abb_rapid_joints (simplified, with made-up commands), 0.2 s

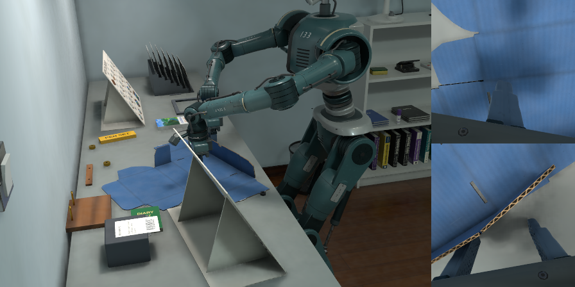R joints 76 18 -101 86 78 -73 68, 450 -36 22, 0 3 -100, 4 -100 -3, 69. L joints 81 33 -102 73 88 -72 44, 539 211 42, -1 0 -100, 5 -100 0, 0. Torso joints 416. Base. Camera 749 1673 786, -17 -90 -40, -98 20 -4
T_ROB_R: MoveAbsJ [75.9,18.3,-100.7,86.3,78.1,-72.8,68.3], v10, fine, tool0;
T_ROB_R: g_MoveTo 68.7;
T_ROB_L: MoveAbsJ [81.1,33.4,-102.4,73.4,88.1,-72.0,43.6], v10, fine, tool0;
T_ROB_L: g_MoveTo 0.0;
Set_torso [416.2];
Set_base [0.0,0.0,0.0];

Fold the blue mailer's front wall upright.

T_ROB_R: MoveAbsJ [74.2,17.3,-101.5,83.9,76.9,-71.6,67.6], v80, fine, tool0;
T_ROB_R: g_MoveTo 70.1;
T_ROB_L: MoveAbsJ [80.7,33.1,-102.3,72.2,88.2,-71.8,42.8], v30, fine, tool0;
T_ROB_L: g_MoveTo 0.1;
Set_base [0.1,0.1,0.0];
